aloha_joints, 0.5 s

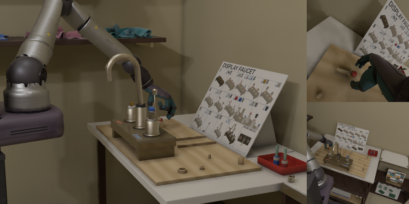R joints -46 51 -42 97 16 14 35, 616 91 61, 0 0 -100, 90 -43 0, 50, tips 15 14 124, 24 79 126, 6 79 126, -10 40 66, -22 39 59. Torso joints 712. Base. Camera -380 -1370 479, 54 82 -20, 84 -55 0
[-0.797, 0.891, -0.730, 1.693, 0.282, 0.250, 0.607, 0.52, 0.015, 0.014, 0.124, 0.024, 0.079, 0.126, 0.006, 0.079, 0.126, -0.010, 0.040, 0.066, -0.022, 0.039, 0.059, 0.712, 0.000, 0.000, 0.000]

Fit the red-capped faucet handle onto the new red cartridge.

[-0.777, 0.960, -0.695, 1.691, 0.302, 0.183, 0.622, 0.34, 0.015, 0.021, 0.125, 0.024, 0.068, 0.126, 0.006, 0.068, 0.126, -0.010, 0.040, 0.065, -0.021, 0.039, 0.059, 0.712, 0.000, 0.000, 0.000]
